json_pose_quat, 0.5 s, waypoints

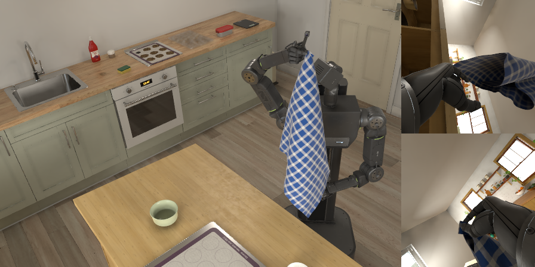R 412 -154 1627, 82 55 17, 49 -82 29, 0, tips 13 33 103, 14 46 104, 5 38 53, -8 36 47, -18 35 43. L 346 -101 923, 19 -62 76, -96 -29 0, 33, tips 13 -8 105, 13 -71 105, 5 -36 62, -8 -34 55, -18 -32 50. Camera 1780 -265 2217, -81 -19 -56, -16 98 -10
{"right": {"position": [0.412, -0.154, 1.627], "rotation": [0.114, -0.580, -0.277, -0.758], "gripper": 0.000, "thumb": [0.013, 0.033, 0.103], "index": [0.014, 0.046, 0.104], "middle": [0.005, 0.038, 0.053], "ring": [-0.008, 0.036, 0.047], "little": [-0.018, 0.035, 0.043]}, "left": {"position": [0.346, -0.101, 0.923], "rotation": [0.559, 0.276, -0.205, 0.755], "gripper": 0.033, "thumb": [0.013, -0.008, 0.105], "index": [0.013, -0.071, 0.105], "middle": [0.005, -0.036, 0.062], "ring": [-0.008, -0.034, 0.055], "little": [-0.018, -0.032, 0.050]}}

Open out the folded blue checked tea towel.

{"right": {"thumb": [0.014, 0.042, 0.100], "index": [0.015, 0.038, 0.101]}, "left": {"gripper": 0.032, "index": [0.013, -0.070, 0.105], "middle": [0.005, -0.037, 0.062], "ring": [-0.008, -0.034, 0.056]}}
